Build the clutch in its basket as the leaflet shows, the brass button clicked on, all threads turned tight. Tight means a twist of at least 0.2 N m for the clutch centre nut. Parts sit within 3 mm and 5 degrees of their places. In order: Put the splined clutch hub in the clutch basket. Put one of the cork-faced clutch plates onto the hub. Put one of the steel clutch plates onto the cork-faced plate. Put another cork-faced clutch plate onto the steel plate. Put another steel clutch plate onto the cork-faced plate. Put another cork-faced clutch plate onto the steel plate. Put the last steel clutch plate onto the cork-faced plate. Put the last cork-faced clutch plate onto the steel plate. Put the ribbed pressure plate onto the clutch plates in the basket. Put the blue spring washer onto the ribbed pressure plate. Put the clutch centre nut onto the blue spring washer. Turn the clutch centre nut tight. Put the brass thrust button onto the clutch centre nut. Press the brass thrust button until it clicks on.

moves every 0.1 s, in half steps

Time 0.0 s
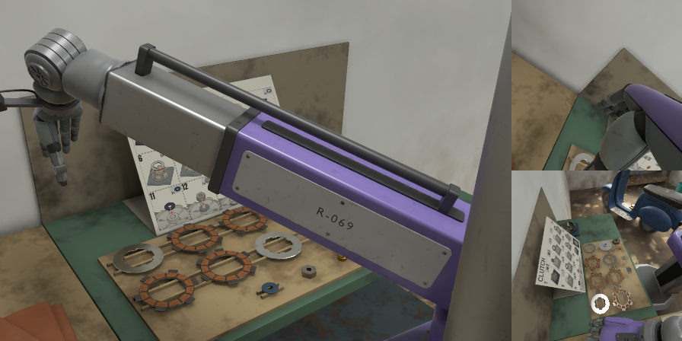C526 R415598453500600500453500588093t515490622i521603619m504605623r487605619l472601598e454555421

R502498500
B500497500
B500490500
B500479500
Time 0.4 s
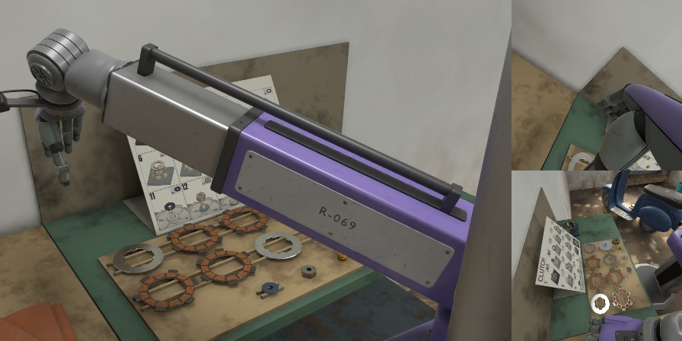C526 R417598454500600500453500588093t515490622i521603619m504605623r487605619l472601598e456555422

B500468500
B500457499
B500449499
B500442499
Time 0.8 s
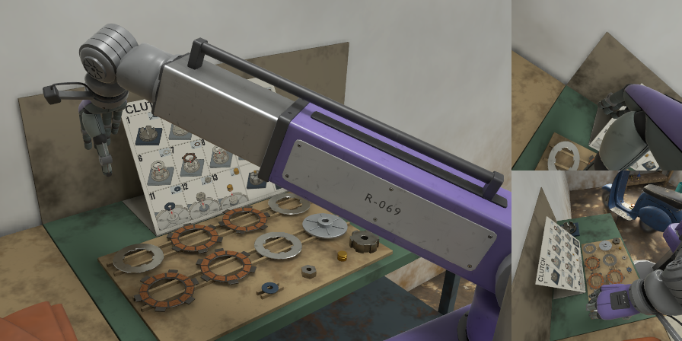C526 R434598463500600500453500589093t515490622i521603619m504605623r487605619l472601598e470555430

B500436500
B500432499
B500429499
B500429499
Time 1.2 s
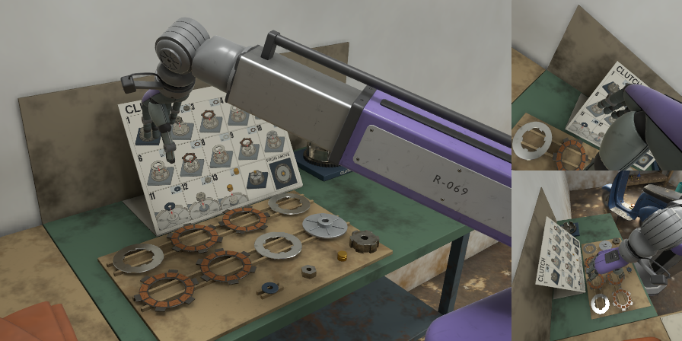C526 R459598477500600500454500589093t515490622i521603619m504605623r487605619l472601598e494555443

B500429500
B500432499
B500436499
B500442499
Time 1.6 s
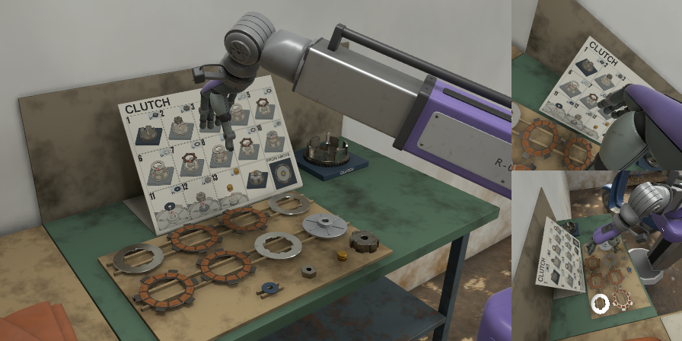C526 R484598490500600500454500589093t515490622i521603619m504605623r487605619l472601598e519555456

B500450500
B500458500
B500468500
B500478500
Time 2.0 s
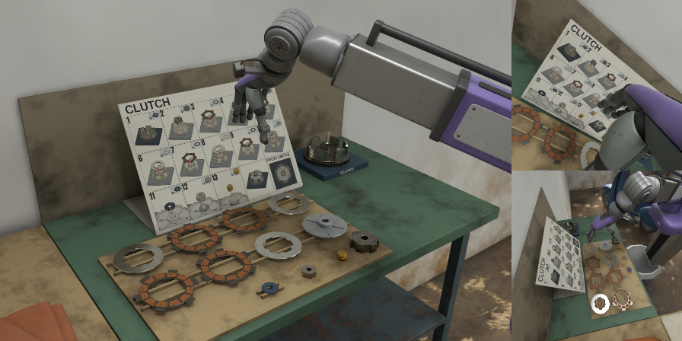C526 R498598497500600500454500589093t515490622i521603619m504605623r487605619l472601598e535555464

B500489500
hold
hold
hold
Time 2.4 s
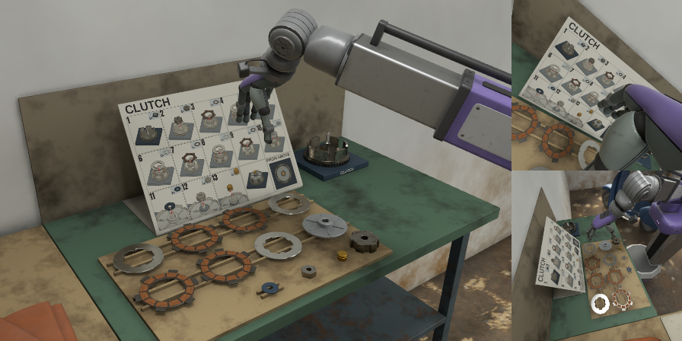C526 R499598498500600500454500589093t515490622i521603619m504605623r487605619l472601598e537555466

hold
hold
hold
Ri501500500m501500500r500487503l500496502
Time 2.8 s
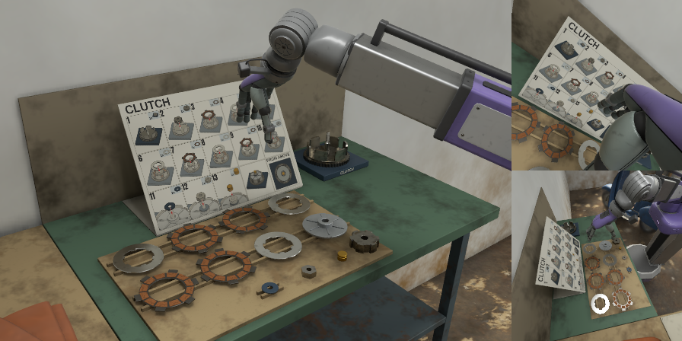C526 R499598498500600500454500589093t515490622i521603619m504605623r487605620l472601598e538555466

Ri502500500r500461499l501477507
Ri502500500m502500500r502436478l506450499
Rr503444462l509442479
Rr503467462l508456468
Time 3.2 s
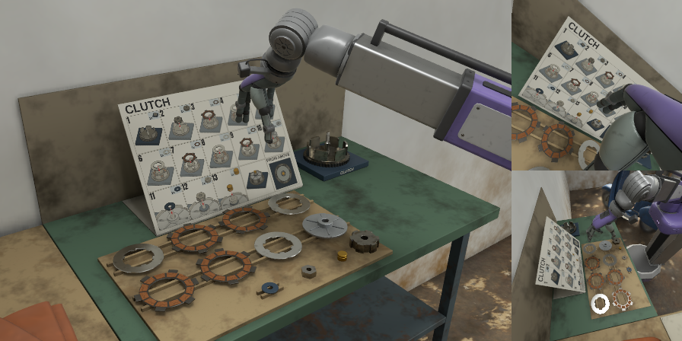C526 R499598498500600500454500589093t515490622i523603619m506605623r490538595l478544592e538555466

Rr501489477l505480475
Rr501497491l502495490
R504498500t500501500i500499500m500499500r501499496l502498494
R518512498500508500500t500505500i500496501m500496500
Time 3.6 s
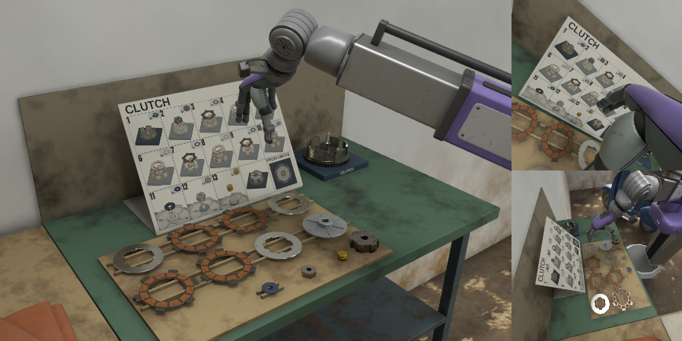C526 R499598498500600500454500589093t515491622i523603619m506605623r491532579l481533573e538555466

R536528497500518500500t500508500i500493502m500492500
R554544493500528500500t500510500i500491503m500490500
R562548492500536500500t500510500i500492503m500489500
R562550492500540500500t500505500i500492502m500495500
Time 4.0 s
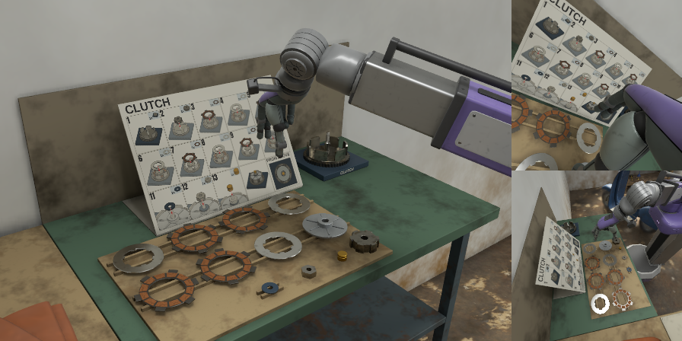C526 R509607496500600500472500596076t515502622i523593622m506593623r492532579l481532571e542562462

R558546494500542500500t500504500i500498501m500495500
R554544495500540500500m501500500
R552542493500540500500t500507500i500497500m500496500r500499498l501500499
R550540493500540498500t500499500i500499500m500499500r500500499
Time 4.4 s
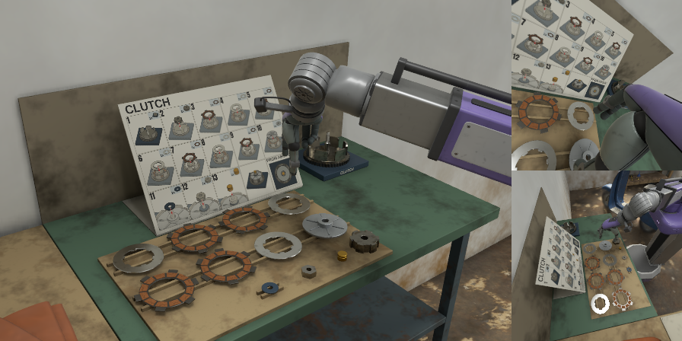C526 R519616495499600500499500600068t515507622i523589623m506590623r492531578l482532571e546570459

R550540493500542498500t500501500i500499500m500499500
R548538495500540498500t500499500
R548538495500540500500
R548538495500540500500
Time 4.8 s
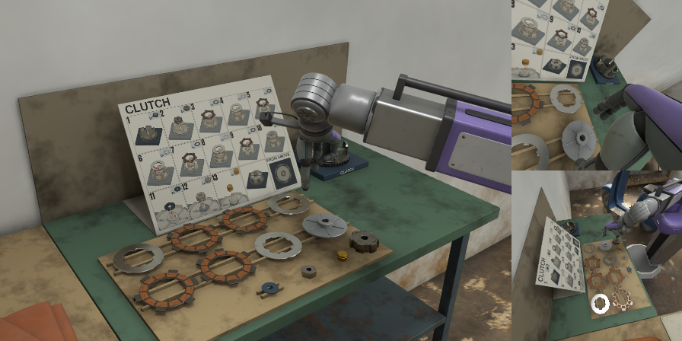C526 R528624494499600500527500596068t515506622i523589623m506589623r492532578l482532570e548576458

R548538495500540500500
R548538495500540498500
R548538495500540498500
R550540493498540498500
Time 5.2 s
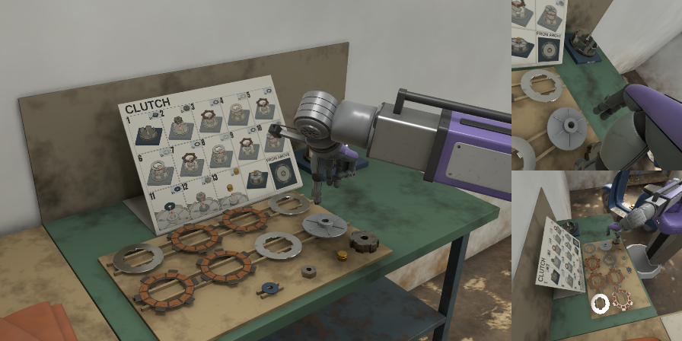C526 R537632493500600500552500586068t515506622i523589623m506589623r492532578l482532570e549583458

R550540493498540500500
R552542495500540500500
R556546495500540500500
R560544494500538498500
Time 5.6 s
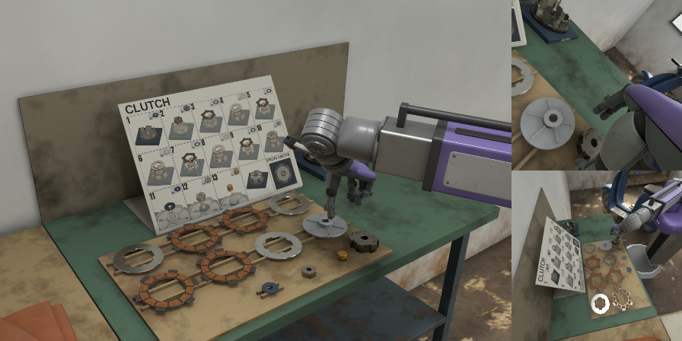C526 R547641492499600500573500569068t515506622i523589623m506589623r492532578l482532570e553590460

R560542492498536498500
R554534493498528500500
R544526496500520500500
R530514497500512500500
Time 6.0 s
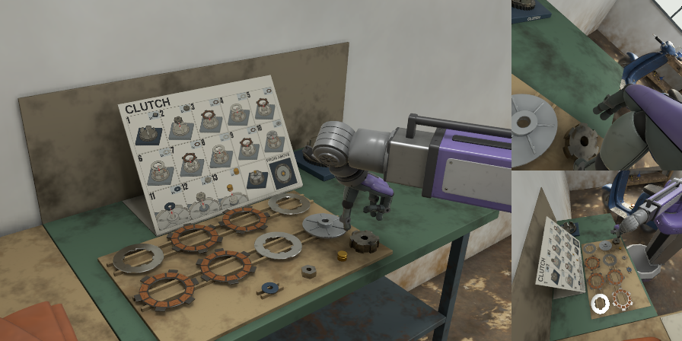C526 R557647491500600500584500555068t515506622i523589623m506589623r492532578l482532570e558596462

R514506499
hold
hold
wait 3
R502496500
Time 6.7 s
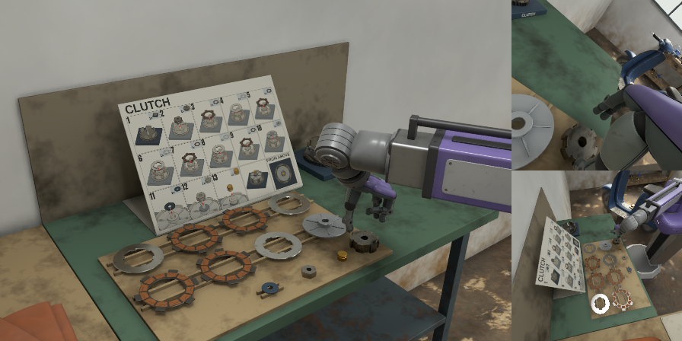C526 R557647491500600500584500554068t515506622i523589623m506589623r492532578l482532570e559597462

hold
hold
hold
R504506500
R506514499
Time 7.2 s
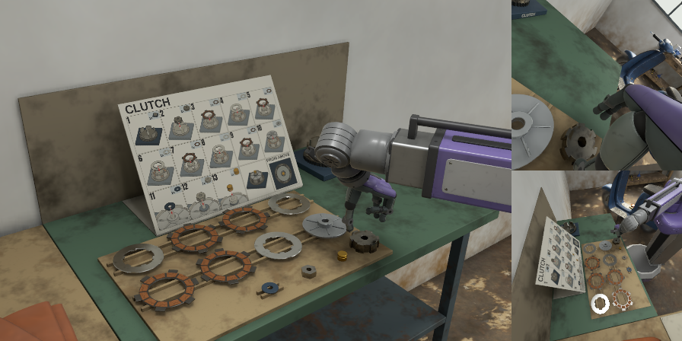C526 R558647491500600500584500554068t515506622i523589623m506589623r492532578l482532570e559597462

R506520499
R506518497
R506518497
R506518497
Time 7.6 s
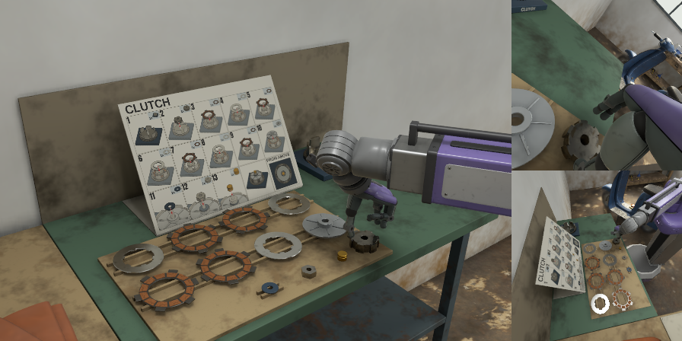C526 R558651490500600500584500554068t515506622i523589623m506589623r492532578l482532570e560600462

R504522500
R502526500
R502528500
R502524500
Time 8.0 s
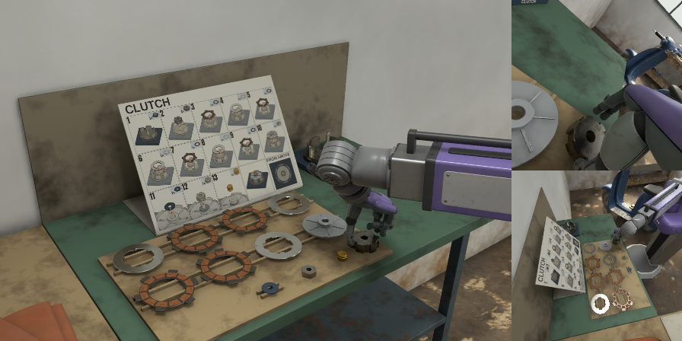C526 R559657490500600500584500554068t515506622i523589623m506589623r492532578l482532570e560604461

R502514502
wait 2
R502498500
hold
Rt500504500i500494500m500497500
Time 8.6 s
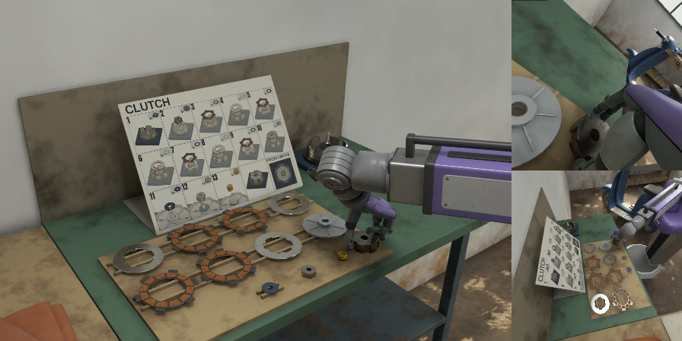C526 R559658490500600500584500554068t515506622i523589623m506589623r492532578l482532570e560606462

Rt500505500i500493500m500495500
Ri500493500m500495500
Ri500493500m500495500
Rt500502500i500493500m500495500
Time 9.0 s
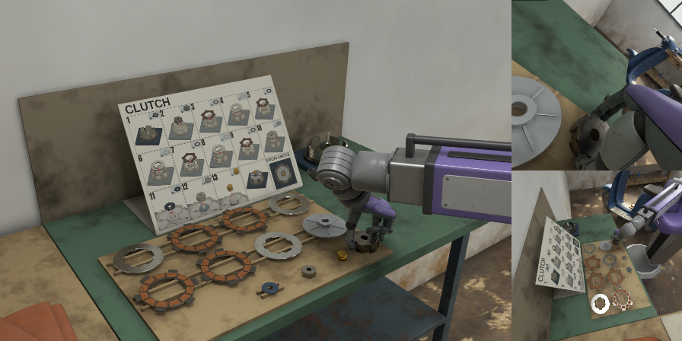C526 R559658490500600500584500554057t515511622i523581623m506584623r492532578l482532570e560606462

Ri500499500m500495500
Rt500498500m500495500
Rm500495500
Rt500508499i500495500m500497499
Rt501523496i499488499m500490497r500499496l501500497
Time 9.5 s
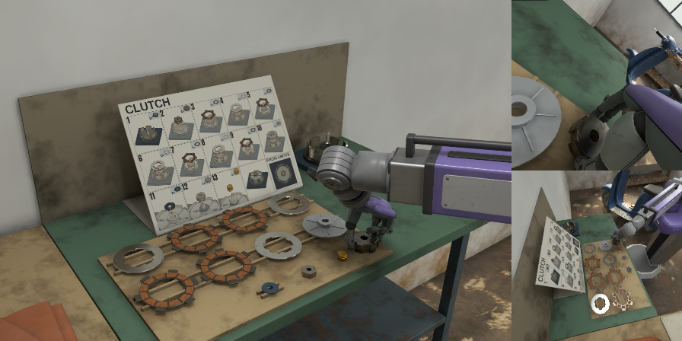C526 R559658490500600500584500554055t515510622i523580623m506579623r492532578l482532570e560606462

Rt502535491i499483498m499484495l502499496
Rt503536490i499481498m499482495r500499496
Ri498480497m500481495r500499496l502499496
Ri498479497r500499496l501499496
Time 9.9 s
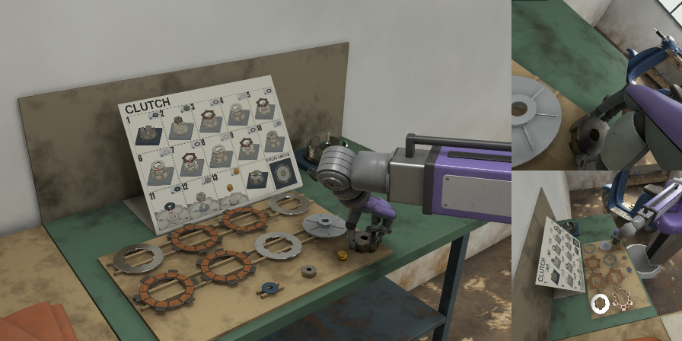C526 R559658490500600500584500554051t515513622i524579623m506579623r492530574l483531566e560606462

Rr500499496l501499496
Rm499480494r500499496l501500496
Rr500499496l501500497
R502496500r500499496l501500497
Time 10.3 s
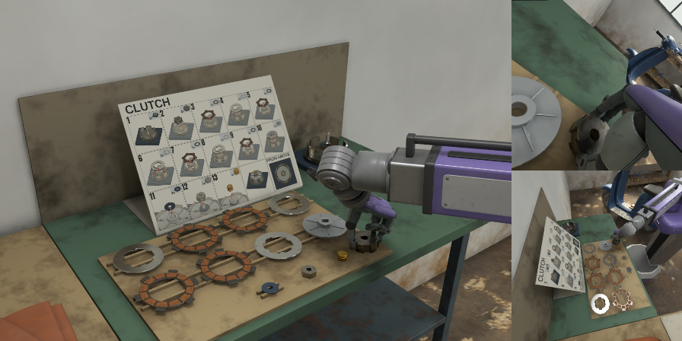C526 R559658490500600500584501554051t515513622i524579623m506579623r492529568l483530560e560606462

R502482500r500499496
R502466500r499500496l500501498
R502448500
R502442500
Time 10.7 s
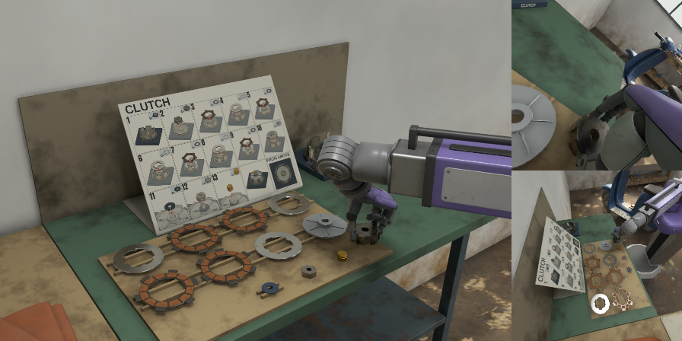C526 R559652490500600500584500554051t515513623i524579623m506579623r492529565l483531557e560601461

R502458500t503535489r500500497l501500500
hold
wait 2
R502496500
R502494504
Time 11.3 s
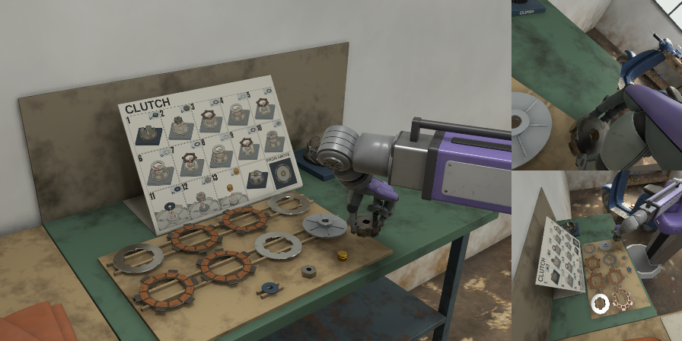C526 R559648490500600500584500554051t516513623i524579623m506579623r492529564l483530557e560598461

R502482518500496500500
R502470540500492500500
R501466570500484500500
R501472594500478500500
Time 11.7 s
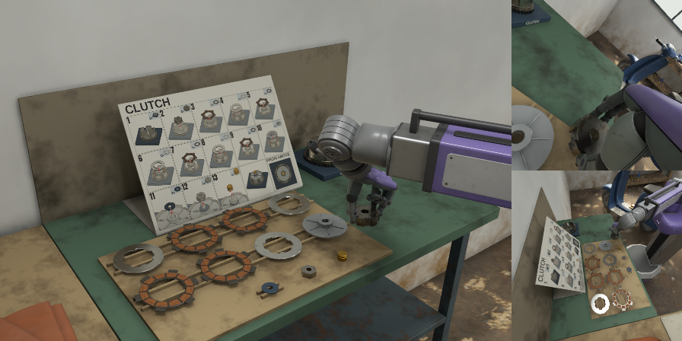C526 R558644497500600499581500558051t515513623i524579623m506579623r492529564l483530557e561594466

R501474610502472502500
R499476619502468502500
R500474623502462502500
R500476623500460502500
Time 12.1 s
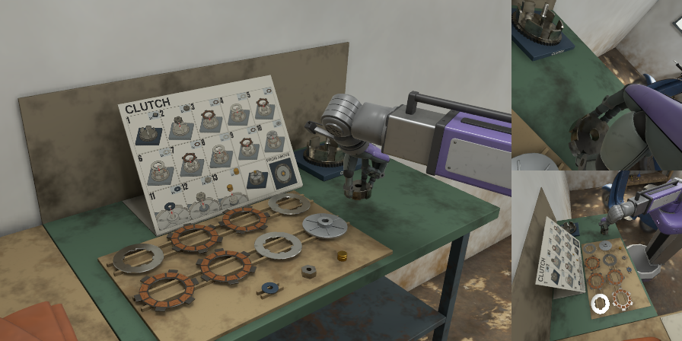C526 R558640519500600499568501574051t516513623i524579623m506579623r492529564l483530557e563591482

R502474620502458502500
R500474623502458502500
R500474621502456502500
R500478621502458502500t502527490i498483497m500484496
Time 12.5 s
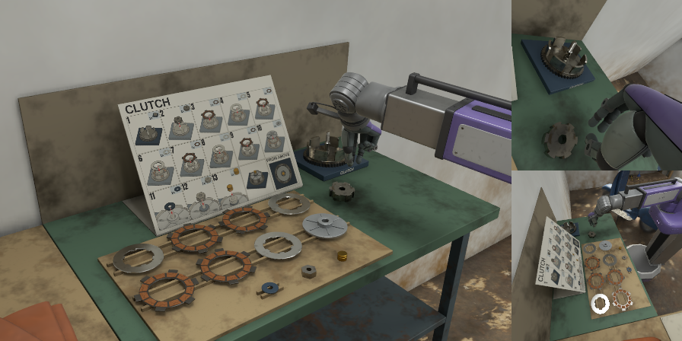C526 R558636542499600498545502589004t518543614i522561621m505561618r492529564l483530557e567587500

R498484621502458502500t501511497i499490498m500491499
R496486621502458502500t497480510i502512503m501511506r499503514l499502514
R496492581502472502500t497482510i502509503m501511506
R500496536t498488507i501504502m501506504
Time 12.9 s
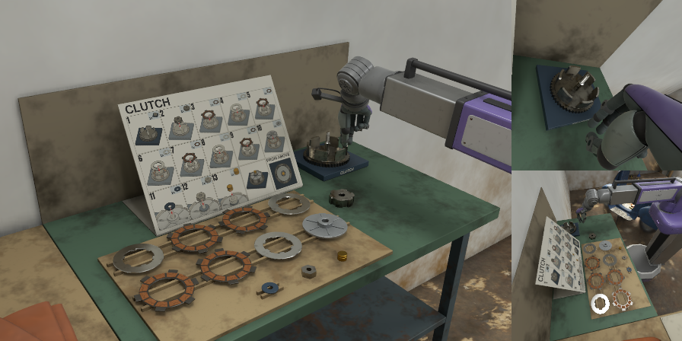C526 R557633564500600498521502598014t516536620i523565623m506565622r492531575l482531567e571585518

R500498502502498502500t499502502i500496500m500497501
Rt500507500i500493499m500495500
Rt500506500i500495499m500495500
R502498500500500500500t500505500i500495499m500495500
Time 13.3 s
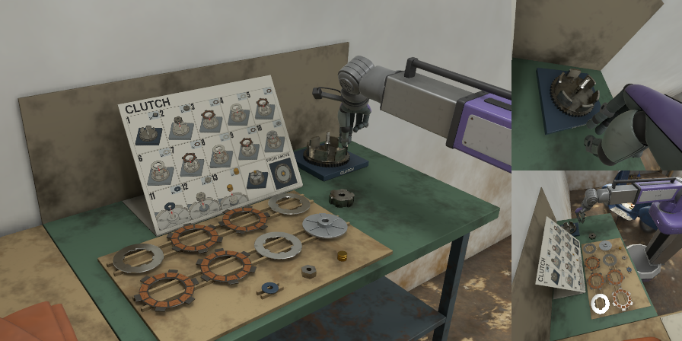C526 R557633564499600499520501598007t515538622i524559622m506561623r491532578l482532570e571585518

Rt500504500i500496499m500495500
Rt500504500i500497499m500495500
R504500498t500496500i500501500m500501500
R500512484500494500500t500492500i500506501m500506500
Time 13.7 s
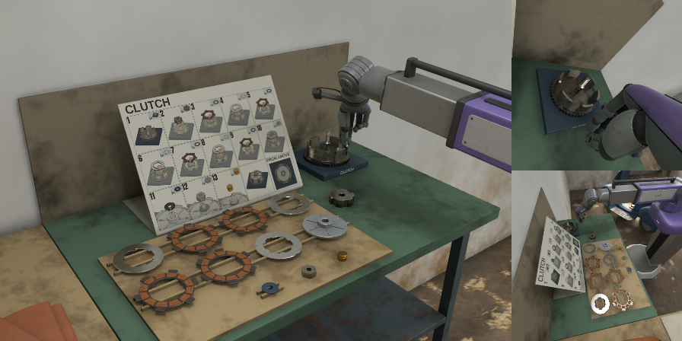C526 R557633564499600499520501598000t515542622i523556621m506555623r491532578l482532570e571585518

R499526468500488500500t500488500i500509502m500510500
R495538452500478500500t500488500i500511501m500511500
R495546444502470500500t500488500i500511501m500511500
R494550440502466500500t500488500i500512500m500511500
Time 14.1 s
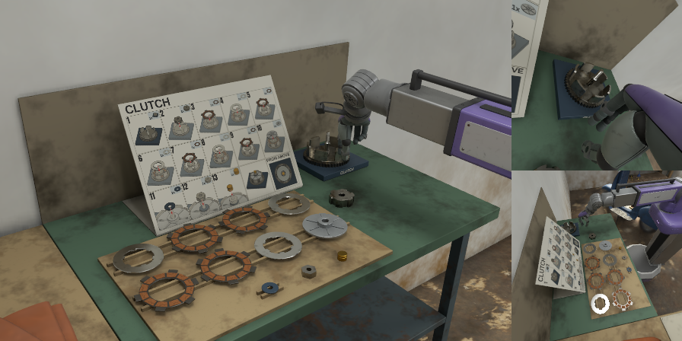C526 R555640557500600499507501600026t515528622i524568624m506568623r491532578l482532570e574591510

R494548440500466500500t500488500i500511500m500511500
R495544444500470500500t500488500i500511499m500511500
R495540450500474500500t500488500i500511499m500511500
R496532458500480502500t500489500i500510500m500510500
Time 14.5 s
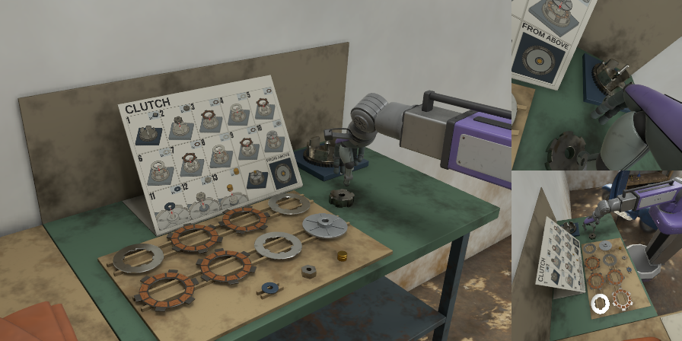C526 R554650546501600500486500599054t515513622i524582623m506582623r491532578l482532570e578599500

R499524468500486502500i500507500
R500514480
hold
hold
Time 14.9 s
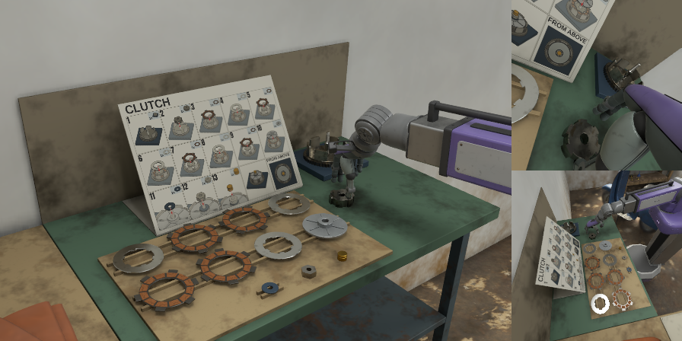C526 R553653541500600500480500598068t515506622i524589623m506589623r491532578l482532570e580602496

hold
R502506502
R500514502
R500522502
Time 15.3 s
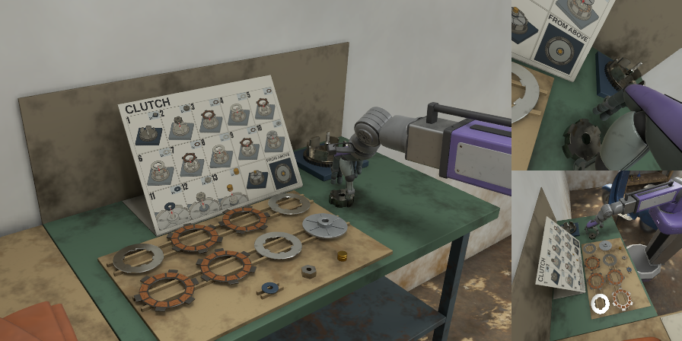C526 R553655542500600500480500598068t515506622i524589623m506589623r491532578l482532570e580603497

R502526500
R502526500
R502524500
R502514500
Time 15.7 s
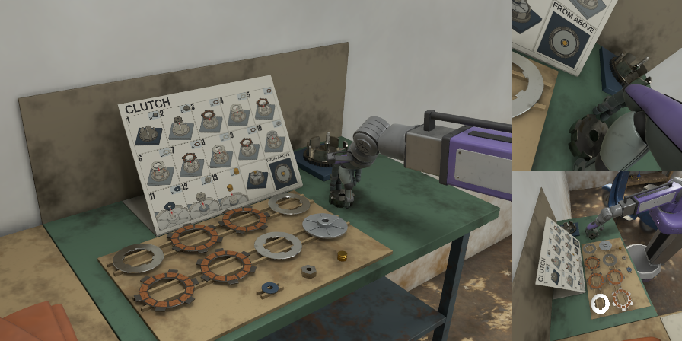C526 R553660542500600500480500598068t515506622i524589623m506589623r491532578l482532570e580607497

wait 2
Rt500503500m500498500
Rt500506500i500497500m500495500
hold
Ri500496500m500495500
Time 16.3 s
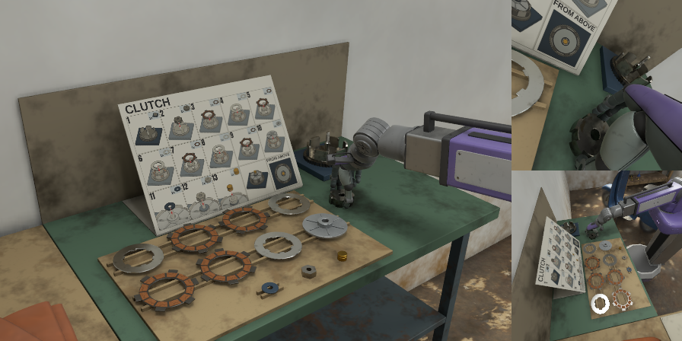C526 R553661542500600500480500598059t515511622i524586623m506584623r491532578l482532570e580608497

Ri500495500m500495500
Ri500495500m500495500
Rt500496500i500495500m500495500
Ri500495500m500500499
Ri500495500m500501500
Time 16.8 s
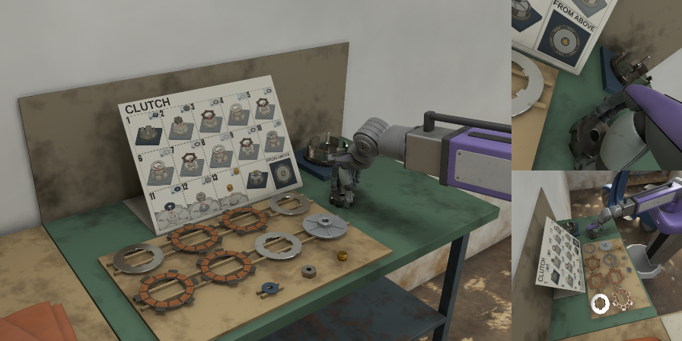C526 R553661542500600500480500598057t515509622i524580623m506580623r491532578l482532570e580608497

Rt500501500i501500500m500499500
Rt501515498i499494500m500492499r500499498l501500499
Rt502529495i499488499m500485497r500499496l501499496
Rt503536491i498482498m499482495l502499496
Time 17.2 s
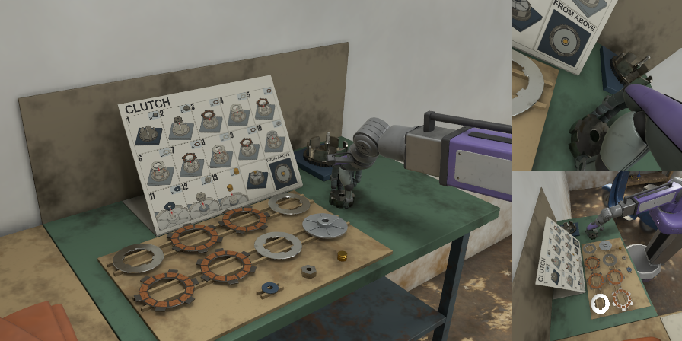C526 R553661542500600500480500598052t516512622i524579623m506579623r491531577l482532569e580608497

Rt502534491m499482495r500499496l502499496
Rt502536489i498480496m499480494r500499496l502500496
Rr500499496l501500496
Rr500499496l501499496
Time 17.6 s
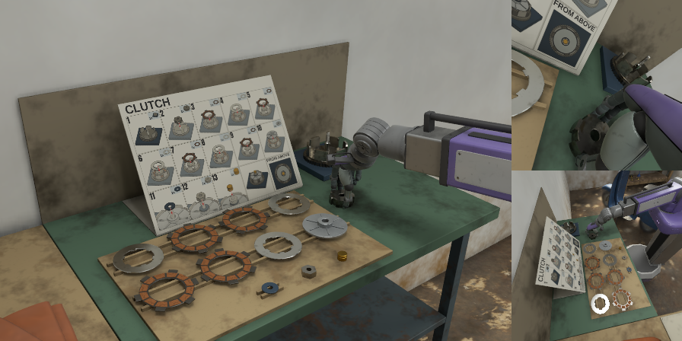C526 R553661542500600500480500598051t516513622i524578623m505579623r492530572l484531563e580608497

Ri498479497r500499496l500499496
R502490500
R502474500500500500500t502534489r500499496l500500498
R502456500r500500496l501501498
